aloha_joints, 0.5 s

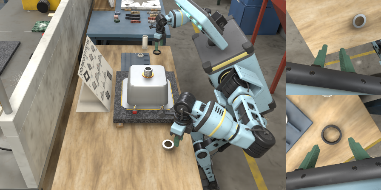R joints 124 100 -95 111 -92 86 42, 360 -555 56, 0 0 -100, -50 -86 0, 74. L joints 147 92 -94 116 99 -108 -6, 371 486 190, 0 0 -100, -53 -85 0, 31. Torso joints 317. Base. Camera 580 1259 1076, -5 -77 -63, -100 4 3
[2.565, 1.605, -1.634, 2.030, 1.721, -1.891, -0.105, 0.28, 2.161, 1.737, -1.663, 1.934, -1.605, 1.498, 0.727, 0.67, 0.317, 0.000, 0.000, 0.000]

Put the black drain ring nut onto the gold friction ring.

[2.565, 1.604, -1.634, 2.030, 1.721, -1.891, -0.105, 0.28, 2.088, 1.682, -1.721, 1.874, -1.629, 1.378, 0.726, 0.67, 0.317, 0.000, 0.000, 0.000]
